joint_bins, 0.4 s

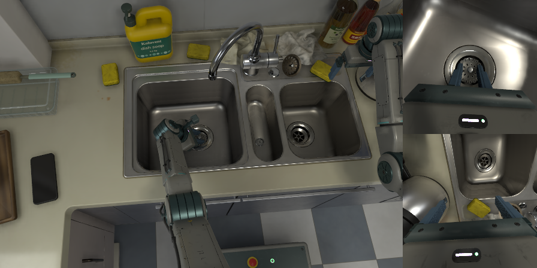R joints 45 0 65 0 -111 0, 724 -239 941, 0 0 -100, 0 100 0, 110. L joints 36 9 25 48 -62 79, 665 247 637, 18 -54 -82, -95 -31 0, 30. Torso joints 817. Camera 216 277 1798, 37 -3 -93, -8 -100 0

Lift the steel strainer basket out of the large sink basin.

128 128 128 128 128 128 255 128 128 128 128 128 128 0 128
